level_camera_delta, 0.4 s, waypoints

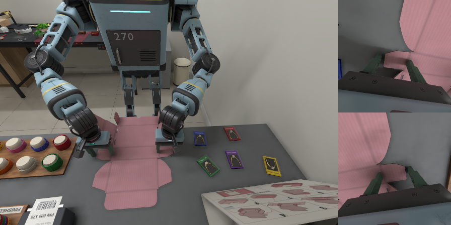R -269 598 354, 5 100 0, -100 5 -8, 70. L 11 599 377, -6 100 -1, -100 -6 -7, 70. Base. Camera 1374, 2 69 72, 100 -3 0

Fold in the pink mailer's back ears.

R514486501500500500500 L486486499500499500500 B500500500
